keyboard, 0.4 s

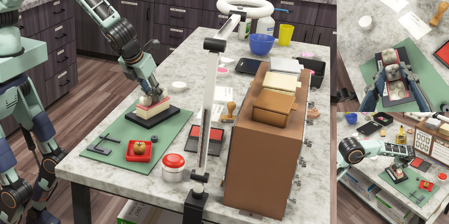R -18 605 1224, 35 85 39, 78 -2 -63, 36. Base. Camera 701, 3 48 88, 100 -5 0

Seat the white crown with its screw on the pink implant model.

> d1 x10
